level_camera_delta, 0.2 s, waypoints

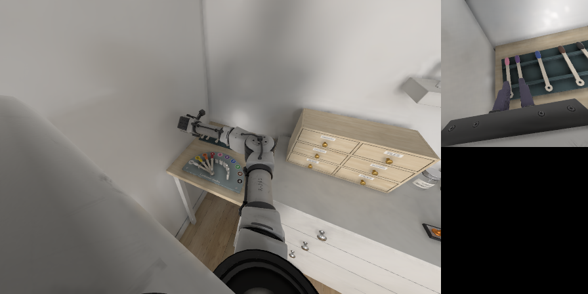R -94 541 699, 28 69 67, 92 0 -39, 19. Camera 1417, 0 70 72, 100 0 0

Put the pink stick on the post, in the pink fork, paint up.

R496509518501504500500
